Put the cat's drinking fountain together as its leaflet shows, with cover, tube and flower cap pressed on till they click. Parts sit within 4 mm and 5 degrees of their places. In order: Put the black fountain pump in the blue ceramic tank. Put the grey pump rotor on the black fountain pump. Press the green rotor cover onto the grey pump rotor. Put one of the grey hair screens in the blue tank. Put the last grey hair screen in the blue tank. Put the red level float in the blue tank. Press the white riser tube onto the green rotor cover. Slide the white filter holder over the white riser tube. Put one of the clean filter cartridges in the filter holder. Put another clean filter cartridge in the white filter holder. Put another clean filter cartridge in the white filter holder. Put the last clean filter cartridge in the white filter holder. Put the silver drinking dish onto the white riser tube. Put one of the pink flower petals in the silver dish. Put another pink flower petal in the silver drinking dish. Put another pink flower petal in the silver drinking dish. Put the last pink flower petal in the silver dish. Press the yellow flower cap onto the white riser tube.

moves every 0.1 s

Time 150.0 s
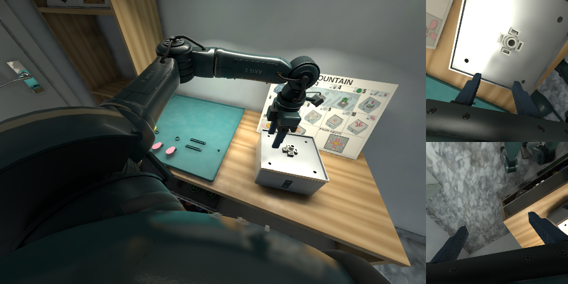C545 R597543227500600500428500569110e596499153 L547585337500600500493500400057e472528349 E543546

L445507512499486501500
L445506513500486501500
L445506513500487500500e444504496
L446506512500487500500e445503491
L446506512500486501500
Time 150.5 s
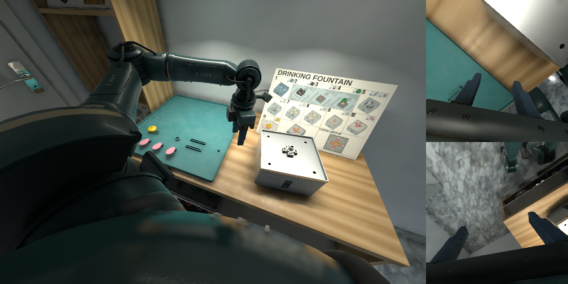C545 R597543227500600500428500569110e596499153 L518589344501600500518500402057e442530348 E543546

L446506512500486501500
L446505512500487501500
L445507512499487501500
L446506512500487500500
L446506512500486500500
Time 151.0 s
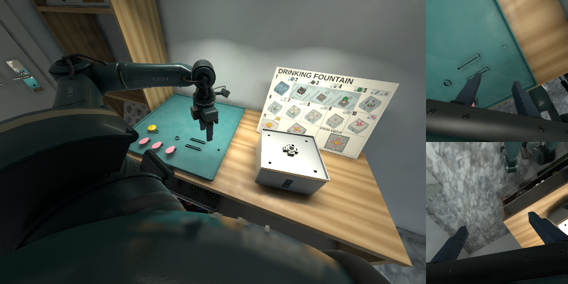C545 R597542227500600500428500569110e596498153 L489591350500600500542500409057e415535336 E543546

L446506512500486501500
L446506513500487501500
L446506512500487501500
L446506512500486500500
L446505513500486500500
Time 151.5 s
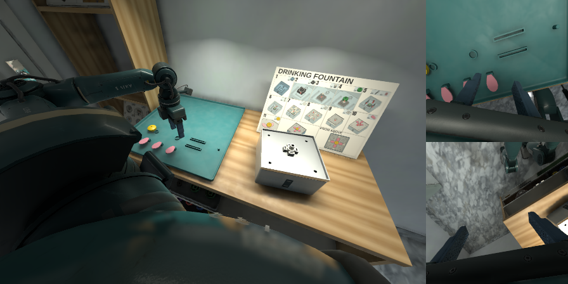C545 R597542227500600500428500569110e596498153 L460594357500600499563499423057e396540317 E543546

L446505513500487501500
L446506512500487501500e485506471
L446506512500487500500e488506474
L446506512500487500500e491505478
L446507512500486501500e493504482
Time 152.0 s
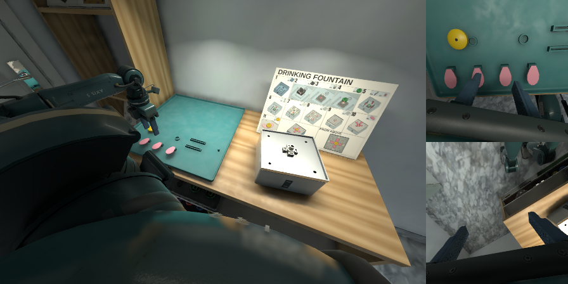C545 R597543227500600500428500569110e596499153 L431598364501600499580499440057e388544302 E543546

L447507512501486501500e495502486
L447508512501487501500e496503488
L453511511500489500500
L466516507500492500500
L481516504500495501500
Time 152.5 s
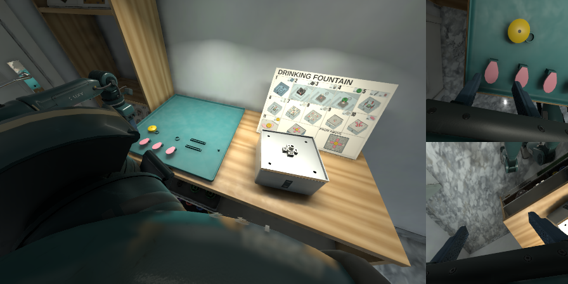C545 R597543227500600500428500569110e596499153 L406604369501600499591499459057e386545297 E543546

L493509502
L499502501
hold
hold
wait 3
L501499501
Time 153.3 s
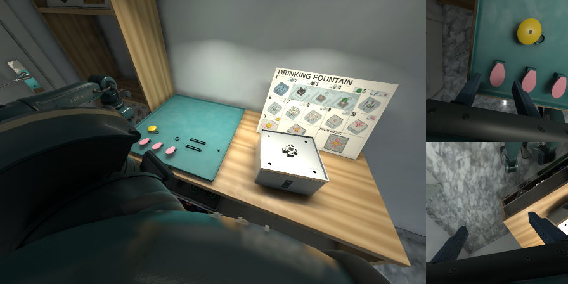C545 R597543227500600500428500569110e596499153 L404606370500600499592500461057e386545297 E543546

hold
hold
hold
L500510498501499500489
L500519497
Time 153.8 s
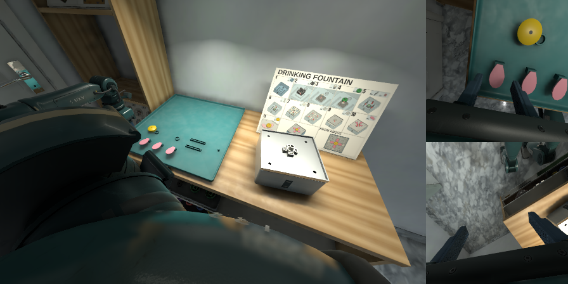C545 R597543227500600500428500569110e596499153 L404609370500600500592500462048e386545297 E543546

L499522497e500505498
L500519499
L500512500
hold
hold
hold
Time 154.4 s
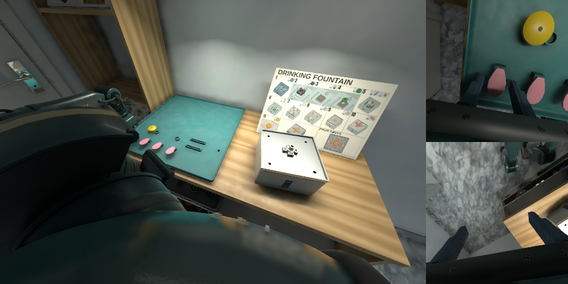C545 R597543227500600500428500569110e596499153 L404615369500600500592500462046e387546297 E543546

L500500500500500499460
L500500500500500499460
L500500500500500500460
hold
hold
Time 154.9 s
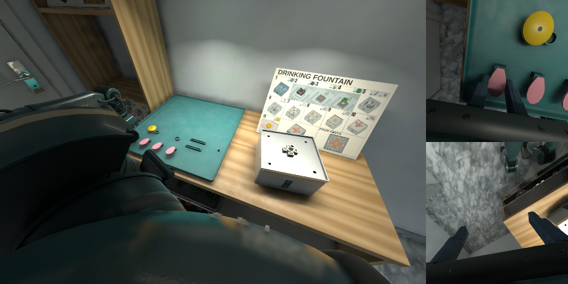C545 R597543227500600500428500569110e596499153 L404615369500600500592500462029e387546297 E543546

hold
L500493500
L500481500
L509473498
L524471493e499500497
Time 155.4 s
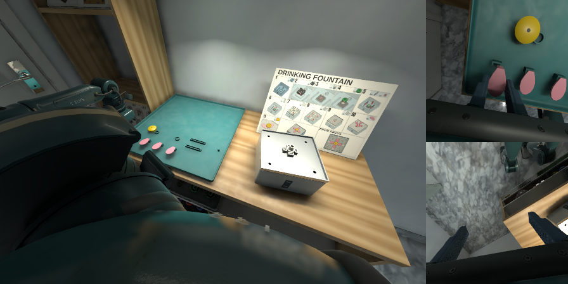C545 R597543227500600500428500569110e596499153 L407607369500600500592500461029e386545296 E543546

L538475489500499500500e500501500
L546483487500498500500e501499504
L550489485e503499509
L552491485499499500500e504498513
L552492485499499500500e507497519
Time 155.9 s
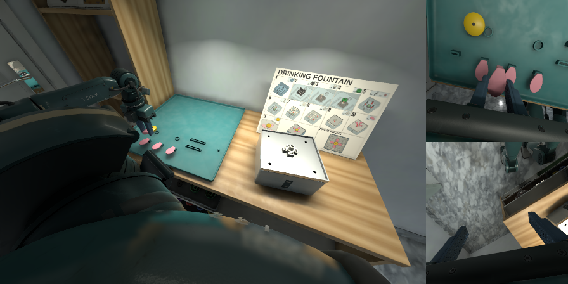C545 R597543227500600500428500569110e596498153 L432599361499600500593501464029e387545299 E543546

L552492485499498500500e509496523
L552491485e511497525
L551491485499499499500
L551491486499499499500
L552492485499498500500
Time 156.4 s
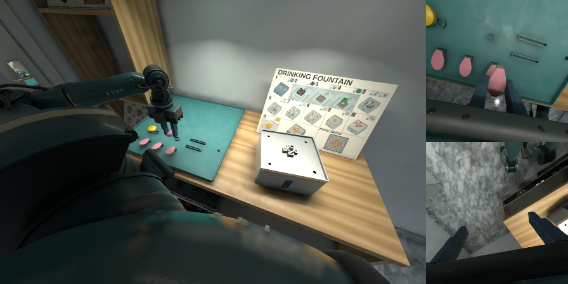C545 R597543227500600500428500569110e596499153 L460594353500600499594500466029e394542313 E543546

L552491485
L551491485500499499500
L551491485500499499500
L552491485499498500500
L552491485
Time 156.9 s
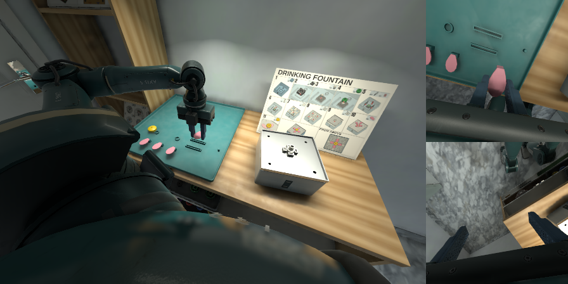C545 R597543227500600500428500569110e596499153 L488590345499600499595500469029e411536333 E543546

L552491485
L551491486500499499500e548486526
L551491486500498499500e550484522
L551491486
L552491485499499500500
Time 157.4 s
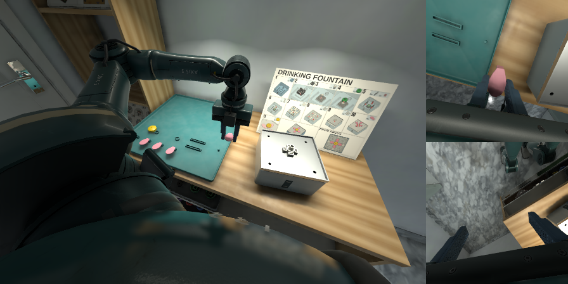C545 R597543227500600500428500569110e596499153 L515585337499600498596500471029e437529346 E543546

L552491485499498500500
L552491485
L551492485500499499500
L551491485500499499500e551490497
L551491485500499499500e551490493
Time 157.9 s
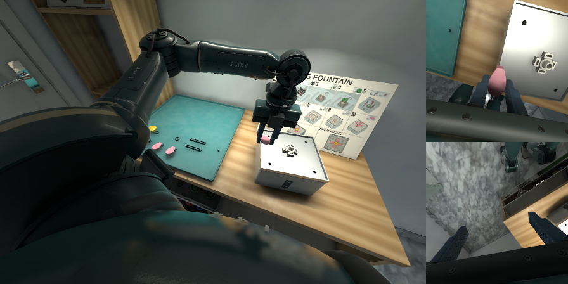C545 R597543227500600500428500569110e596499153 L543580328499600497596500473029e467524349 E543546

L552491485500499499500e552492489
L549498486500498500500
L544509488
L532519491
L515525496500500499500
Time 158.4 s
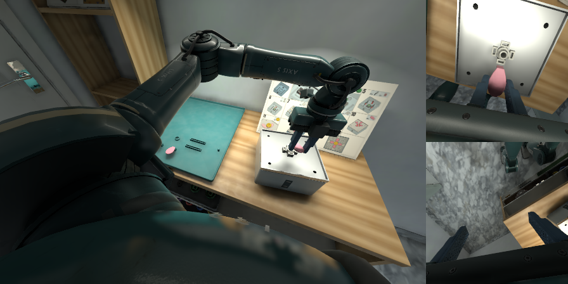C545 R597543227500600500428500569110e596499153 L564583322499600497597501475029e491524342 E543546

L503521500
L499511501
hold
hold
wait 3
L499501500
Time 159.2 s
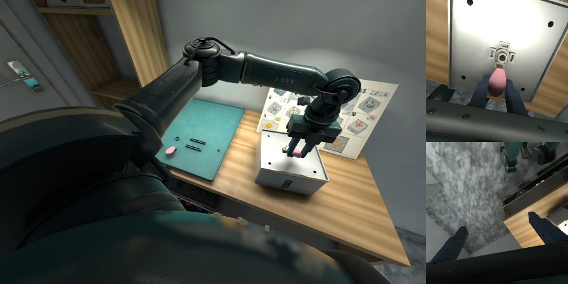C545 R597543227500600500428500569110e596499153 L564588322500600497597500475029e492527343 E543546

L499503500499500500500
L500505500
L500505501
L500505500
L500505500
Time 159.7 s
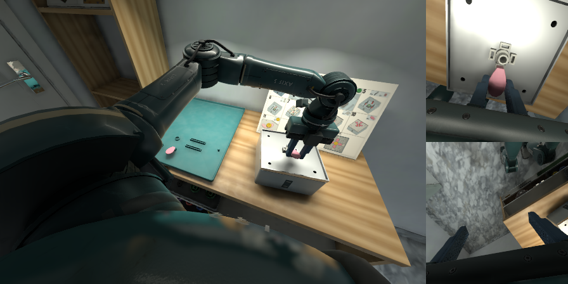C545 R597543227500600500428500569110e596499153 L564589322500600496597499475029e491528343 E543546

L500507500
L500506500
L500505500
L500505500
hold
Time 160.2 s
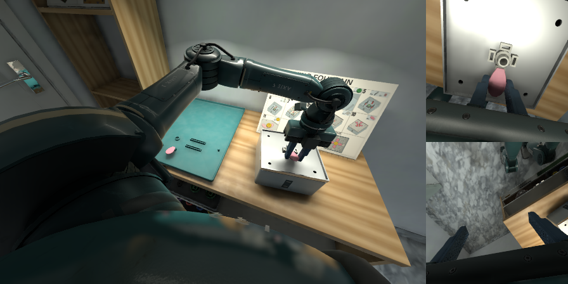C545 R597543227500600500428500569110e596499153 L564593322500600496597499475029e492530343 E543546

hold
hold
L500500500500501500517
hold
hold
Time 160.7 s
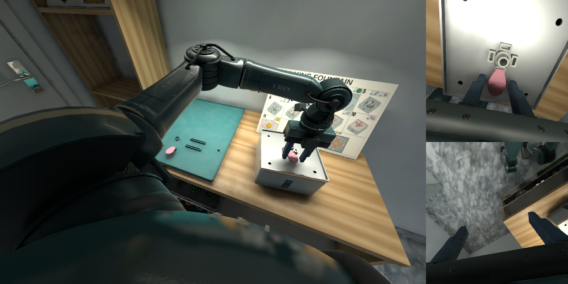C545 R597543227500600500428500569110e596499153 L564593322500600496597499474046e492530343 E543546

hold
L500494500
L500482500
L490476503
L472480507
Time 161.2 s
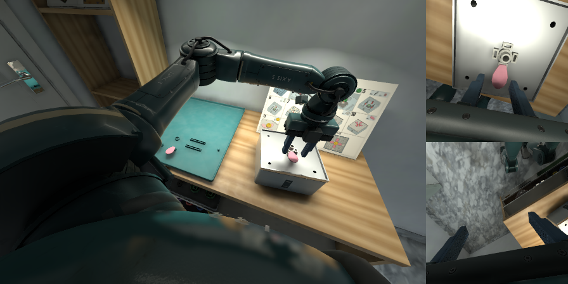C545 R597543227500600500428500569110e596499153 L561586323500600497597499474046e490527344 E543546

L458490510500501500500
L451500511500502500500
L449507512500503500500
L448509513
L448510512501502501500e448502503
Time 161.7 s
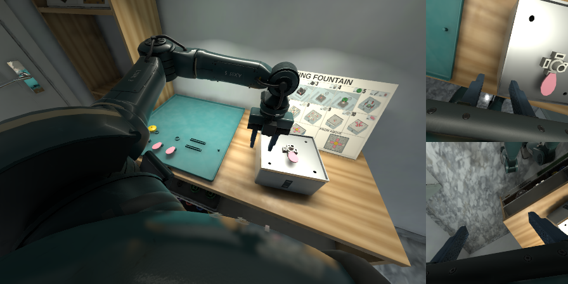C545 R597543227500600500428500569110e596499153 L535587329500600497596499471046e464527349 E543546

L448509512501502501500
L448509512500502500500
L448509513500502500500
L448509513501502501500
L449509512501502501500
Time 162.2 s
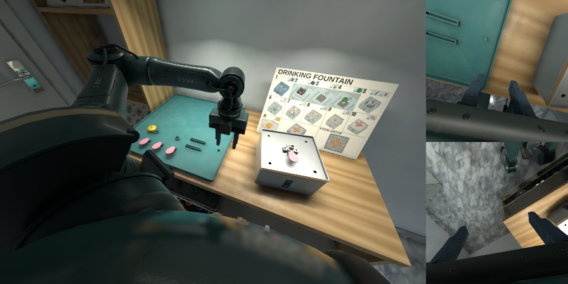C545 R597543227500600500428500569110e596499153 L507591336500600499595499468046e435531346 E543546

L449509512500502500500
L448509512500502500500
L448509512500502501500
L448509512501502501500
L449509513501502500500
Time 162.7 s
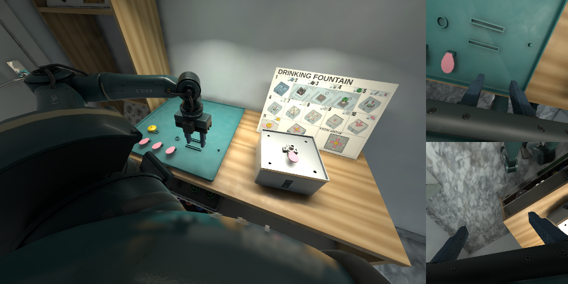C545 R597543227500600500428500569110e596499153 L480596343500600499593499464046e408538330 E543546

L449509513501502500500
L449510512500502501500
L450511512500502501500e474511461
L458514510e481510468
L472518507501501500500e488503479
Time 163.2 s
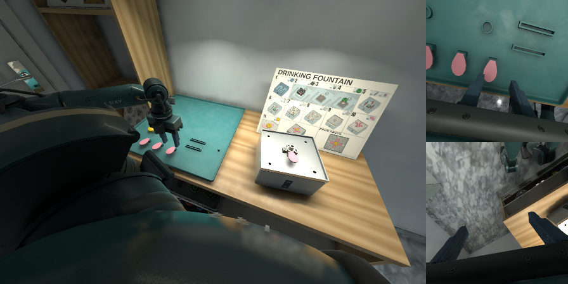C545 R597543227500600500428500569110e596499153 L455603349501600499592499461046e392543310 E543546

L485516504e494498490
L495507501e499501497
L499502500
hold
L500500500
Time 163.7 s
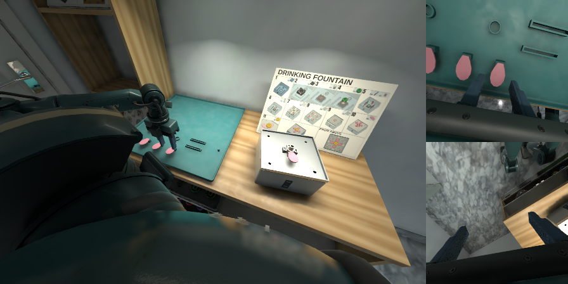C545 R597543227500600500428500569110e596499153 L453606350500600500592500461046e390543307 E543546

L501504500
L501513499
L500520499
L500521499
L500515500
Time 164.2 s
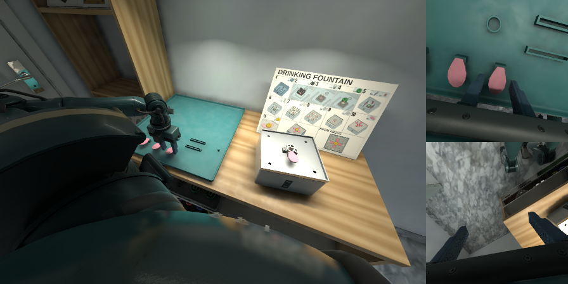C545 R597543227500600500428500569110e596499153 L453614349500600500592500461046e391542309 E543546

L500507500
hold
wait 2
L500500500500500500460
L500500500500500500460
L500500500500500500460
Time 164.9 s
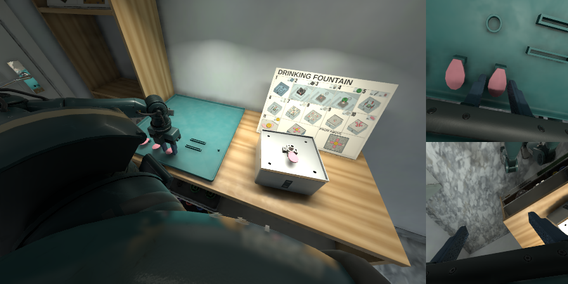C545 R597543227500600500428500569110e596499153 L453615349500600500592500461036e391542309 E543546

L500500500500500500465
hold
hold
L500493500
L500482500
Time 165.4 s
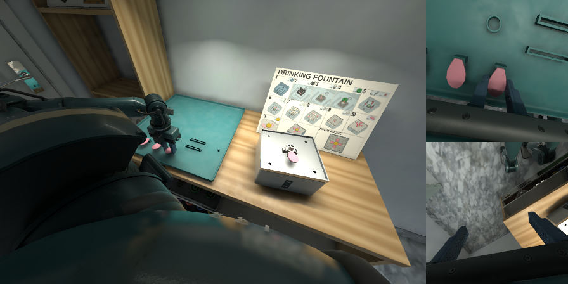C545 R597543227500600500428500569110e596499153 L453613349500600500592500461029e391542309 E543546

L509472500500506500500
L526468499499518500500
L542471498499530501500
L552479497499538501500
L556485497500542500500
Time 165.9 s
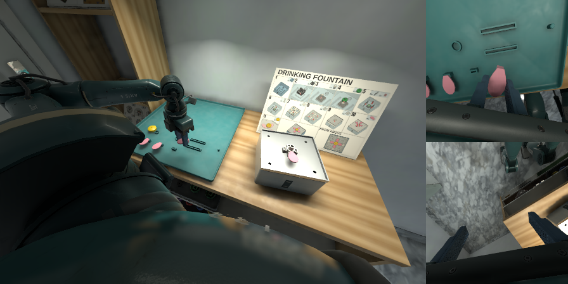C545 R597543227500600500428500569110e596499153 L471599348499600499564500423029e399540321 E543546

L557486497500542500500
L558486497499542500500
L558487497499543500500e552486537
L558487497500543500500e555485532
L558486497501542500500e554483526
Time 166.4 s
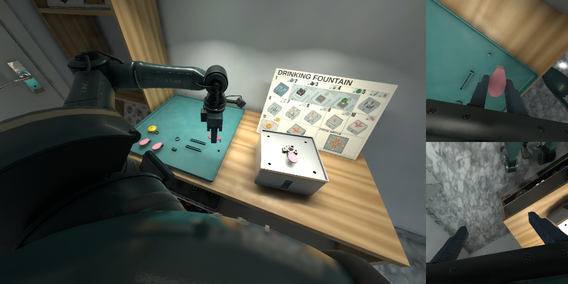C545 R597543227500600500428500569110e596498153 L502592346498600500490500400029e425533342 E543546

L557486497500542500500
L558486498500542500500
L558487498500543500500
L558487497500543499500
L557486497500542499500
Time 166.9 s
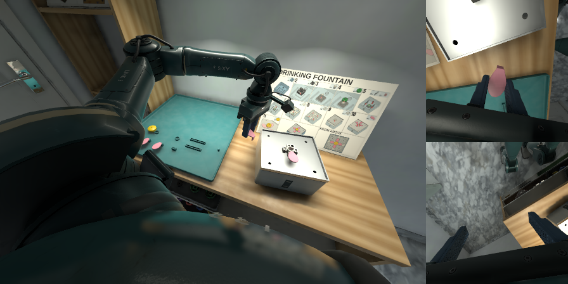C545 R597543227500600500428500569110e596499153 L533584345498600502423499436029e456527349 E543546

L558486498501542499500
L558487498501543500500
L558487497501543500500e555493488
L555493497500540499500
L549505498501536499500
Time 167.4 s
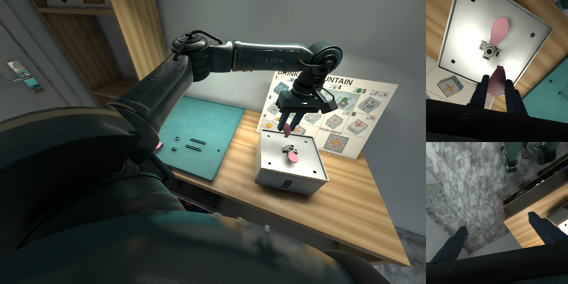C545 R597543227500600500428500569110e596499153 L563579343500600503400500507029e485525345 E543546

L534517500501526499500
L516523501501513499500
L503520502
L499511501
L499503500500499500500
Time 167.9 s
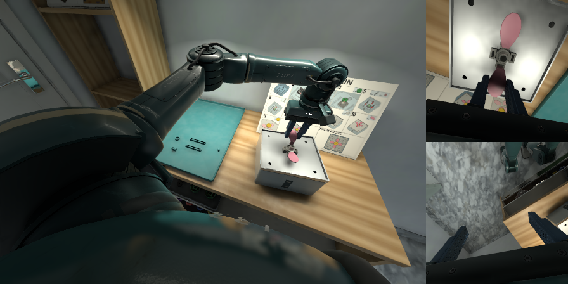C545 R597543227500600500428500569110e596499153 L570587342501600504403500524029e494530342 E543546

L500500500
hold
hold
L499501500
L499503501
L500505501
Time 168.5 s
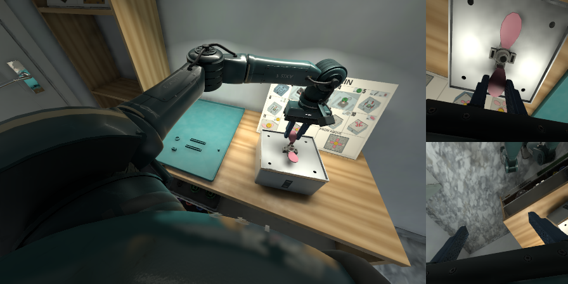C545 R597543227500600500428500569110e596499153 L570588343501600504403500524029e493530342 E543546

L500506501
L500506500
L500505500
L500505500
L500505500
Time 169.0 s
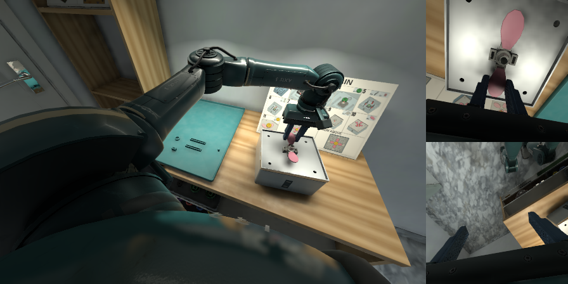C545 R597543227500600500428500569110e596499153 L570591343501600504403500524029e494531342 E543546

L500505500
L500505500
L500504500
hold
L500501500
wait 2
L500501500500500500517
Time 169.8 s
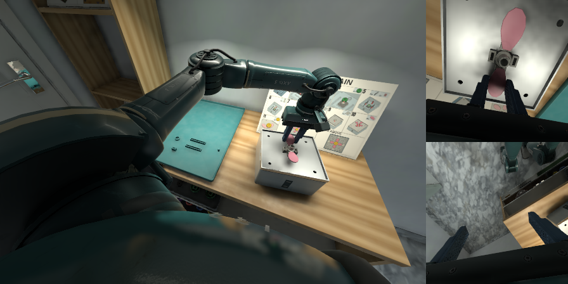C545 R597543227500600500428500569110e596499153 L570593343501600504403500524029e494533342 E543546

hold
hold
hold
L500492500
L500479500
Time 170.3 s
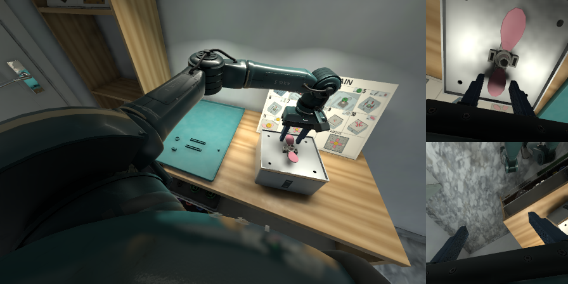C545 R597543227500600500428500569110e596499153 L570592343501600504403500524046e494532342 E543546

L488474502499493500500
L466479504497481501500
L448490506496471501500
L439500506495466500500
L437507506495464499500e434501512
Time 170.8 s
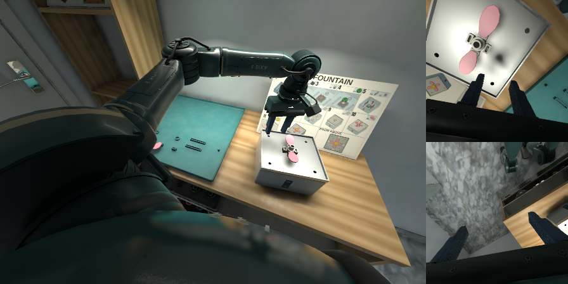C545 R597543227500600500428500569110e596499153 L551584345500600499401500487046e475529348 E543546

L437508506495463499500
L437508507495463499500
L436509507495463498500
L437509507496463498500
L438508507497463497500
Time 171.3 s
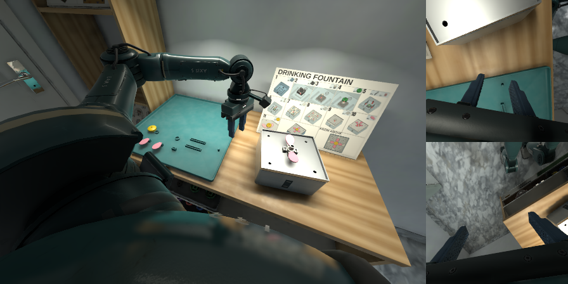C545 R597543227500600500428500569110e596499153 L517588349508599493431500428046e438532347 E543546

L438508508497463497500
L438508508497464496500
L438508509498464496500
L438508509499464496500
L438508509500464496500
